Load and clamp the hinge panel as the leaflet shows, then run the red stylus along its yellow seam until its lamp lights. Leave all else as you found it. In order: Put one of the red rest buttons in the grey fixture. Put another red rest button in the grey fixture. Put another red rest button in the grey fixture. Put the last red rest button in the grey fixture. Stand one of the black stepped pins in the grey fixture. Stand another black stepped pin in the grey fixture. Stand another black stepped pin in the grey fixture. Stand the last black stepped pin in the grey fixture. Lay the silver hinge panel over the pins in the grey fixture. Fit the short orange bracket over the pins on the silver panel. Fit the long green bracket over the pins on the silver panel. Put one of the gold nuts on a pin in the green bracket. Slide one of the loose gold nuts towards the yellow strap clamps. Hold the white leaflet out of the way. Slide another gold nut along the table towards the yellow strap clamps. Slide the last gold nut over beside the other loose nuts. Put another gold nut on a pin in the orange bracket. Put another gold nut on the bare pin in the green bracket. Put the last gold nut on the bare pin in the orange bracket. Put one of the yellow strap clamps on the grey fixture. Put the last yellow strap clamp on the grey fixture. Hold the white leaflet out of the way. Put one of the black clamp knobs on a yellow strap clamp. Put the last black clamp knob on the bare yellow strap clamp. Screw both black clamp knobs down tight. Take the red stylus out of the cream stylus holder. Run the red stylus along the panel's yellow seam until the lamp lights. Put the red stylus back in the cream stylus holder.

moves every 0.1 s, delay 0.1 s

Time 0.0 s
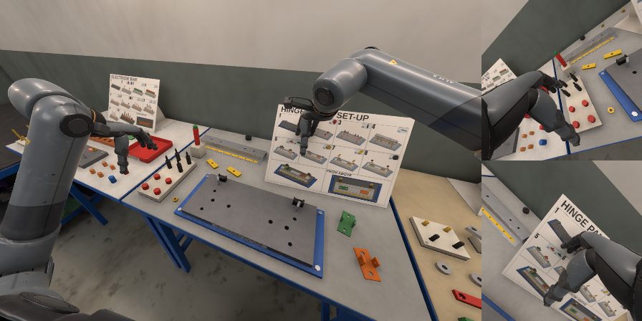C539 R550570364500600500524500597096t517487622i529606624m506607625r482607621e605538275 L421575349500600499476499403096t517513622i529394623m506393625r482393621e390596275 E514538

hold
R500499500 L500499500
R500495500e500495500 L500495500e500495500
R500490500e500490500 L500490500e500490500
R500486500e500486500 L500486500e500486499
R500482499e500482500 L500482499e500482499
R500478499e500479500 L500478499e500479500
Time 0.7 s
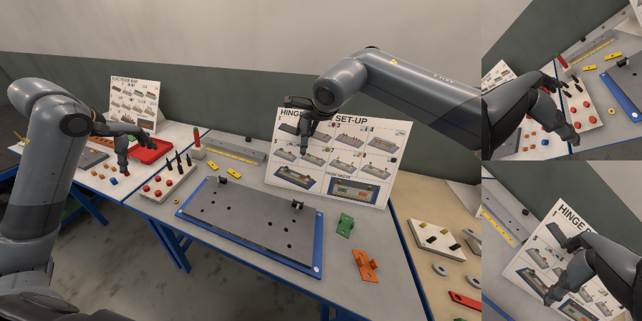C539 R550570364500600500524500597096t517487622i529606624m506607625r482607621e605538275 L421575349500600499476499403096t517513622i529394623m506393625r482393621e390596275 E514538

R500474500e500477500 L500475500e500476502
R500472500e499476500 L500473500e499475503
R500475500e499477500 L500475500e499477502
R500481500e500480500 L500480500e500480500
R500482500e500480500 L500481500e501481500
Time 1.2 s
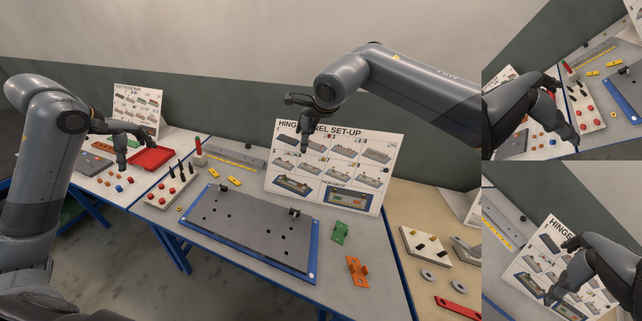C539 R550568364500600500524500597096t517487622i529606624m506607625r482607621e604537276 L421573349500600500476500403096t517513622i529394623m506393625r482393621e390595276 E514538

R500480500e500480500 L500479500e500480500
R500479500e500480500 L500479500e500479500
R500479499e500479500 L500479499e500479500
R500480499e500479500 L500480499e500480499
R500479500e500479500 L500479500e500479500
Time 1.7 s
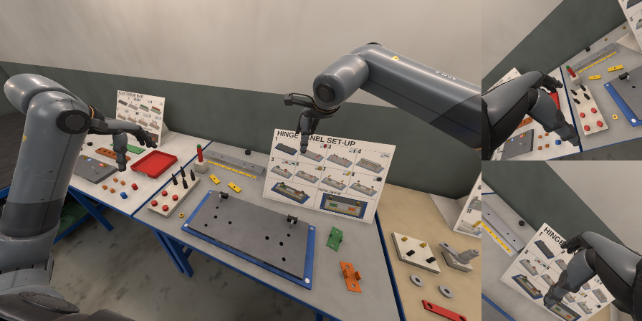C539 R550569364500600500524500597096t517487622i529606624m506607625r482607621e604537276 L421573349500600499476499403096t517513622i529394623m506393625r482393621e390595276 E514538

R500479500e500479500 L501479500e500479500
R500479500e500479500 L501479500e500479500
R500480500e500479500 L500480500e500479499
R500479500e500479500 L500479500e500479500
R500478500e500479500 L500478500e500479501
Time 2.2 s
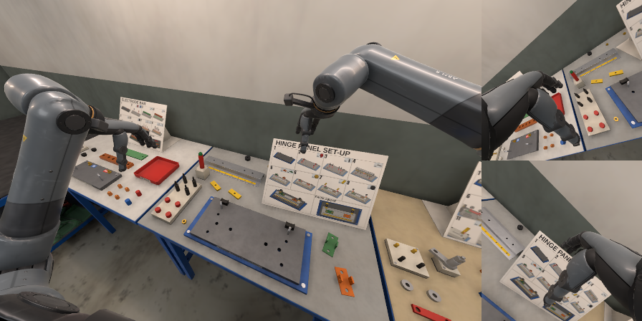C539 R550569364500600500524500597096t517487622i529606624m506607625r482607621e604537276 L421573349500600499476499403096t517513622i529394623m506393625r482393621e390595276 E514538

R500479500e500480500 L500479500e500480500
R500481500e501480500 L500481500e500480499
R500480499e500479500 L500479499e500480499
R501478499e500478500 L500478499e500479500
R501478500e500479500 L500479500e500479500
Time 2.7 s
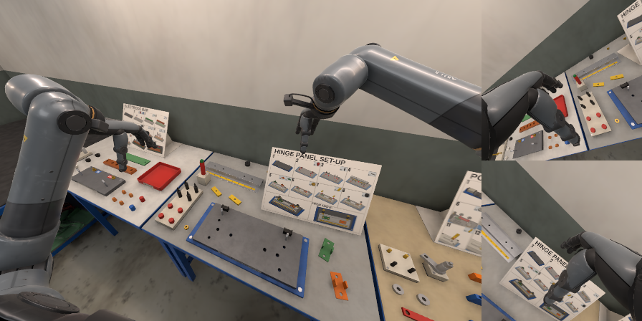C539 R550569364500600500524500597096t517487622i529606624m506607625r482607621e604537275 L421574349500600499476499403096t517513622i529394623m506393625r482393621e390595276 E514538

R500479500e500479500 L500479500e500479500
R500480500e500480500 L500479500e500479500
R500480500e500480500 L500480500e500480499
R500482500e501480500 L500483500e501481498
R500487500e501483500 L500487500e501485496
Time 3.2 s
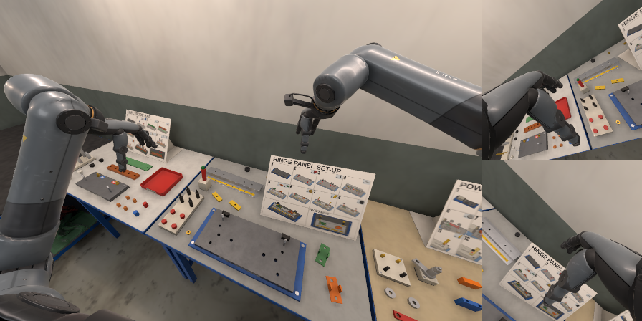C539 R550569364500600500524500597096t517487622i529606624m506607625r482607621e605537275 L421573349500600499476499403096t517513622i529394623m506393625r482393621e390595276 E514538

R500492499e501489500 L500491500e500490497
R500496500
hold
hold
L500499500
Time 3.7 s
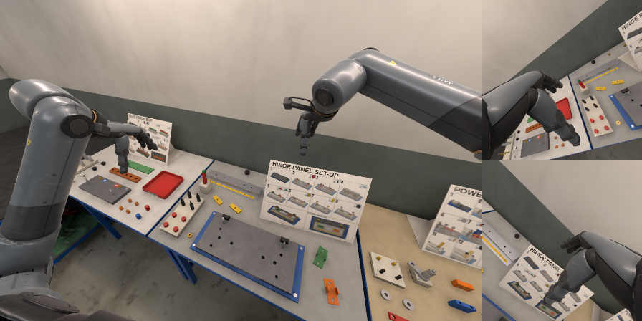C539 R550571364500600500524500597096t517487622i529606624m506607625r482607621e605538276 L421575349500600499476499403096t517513622i529394623m506393625r482393621e390596275 E514538

R500499499
B500500499
B502500490
B506500474
R502500501 L502500501 B509500456
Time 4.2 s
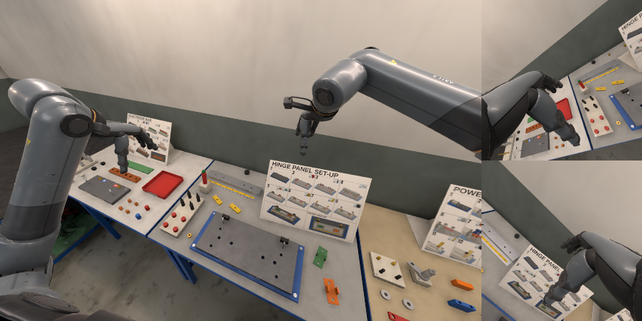C539 R550570364500600500524500597096t517487622i529606623m506607625r482607621e605538276 L421575349500600500476500403096t517513622i529394623m506393625r482393621e390596275 E514538

B511499449
B510500454
B507500471
B504500490
R493497496 L494499496 B506500501
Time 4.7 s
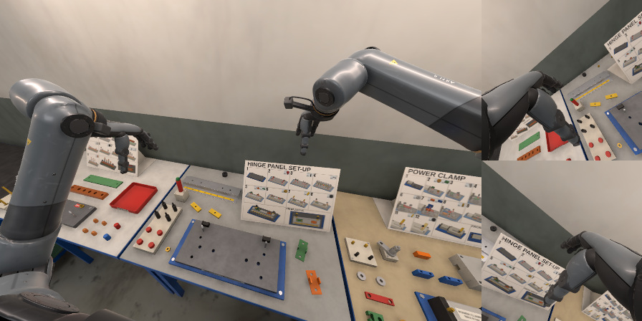C539 R550571364500600500525500597096t517487622i529606623m506607625r482607621e603538274 L421575348499600499476499403096t517513622i529394623m506393625r482393621e389596274 E514538

B510500504
R498500502 B508500502
hold
hold
hold
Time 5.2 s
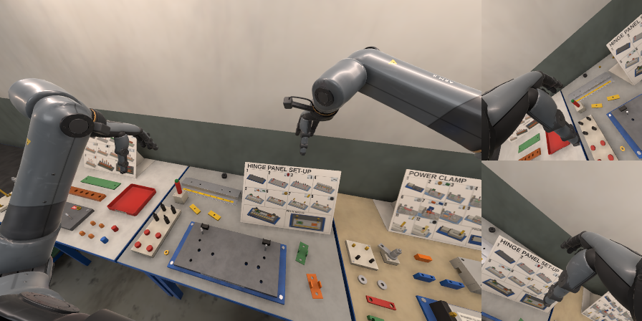C539 R550571364500600500524500597096t517487622i529606623m506607625r482607621e605538274 L422576348500600499476499403096t517513622i529394623m506393625r482393621e391596273 E514538

hold
hold
R499501502
hold
hold
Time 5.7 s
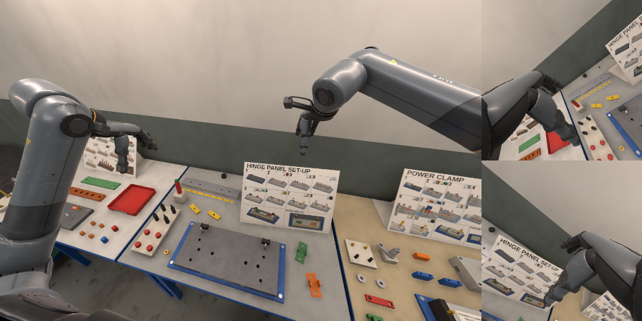C539 R550570364500600500524500597096t517487622i529606623m506607625r482607621e605538276 L422575349500600500476500403096t517513622i529394623m506393625r482393621e391596275 E514538

hold
hold
R498500499500500501500
R493503499500500505500
R486507498499501511500
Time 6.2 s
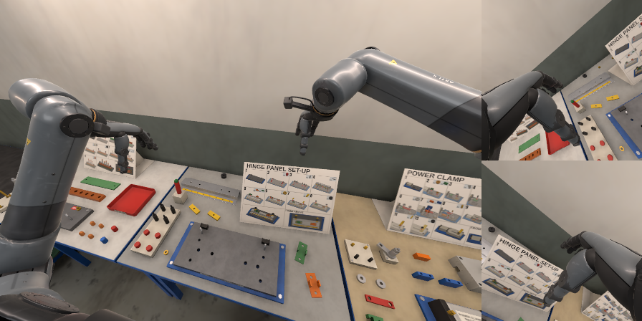C539 R550570364500600500524500597096t517487622i529606623m506607625r482607621e605538276 L422575349500600500476500403096t517513622i529394623m506393625r482393621e390596275 E514538

R478509495499502517500
R470509492498503524500e506514497
R462507488496504532500e508515494
R457502485494507539500e510521492
R456495484491510545500e511528491
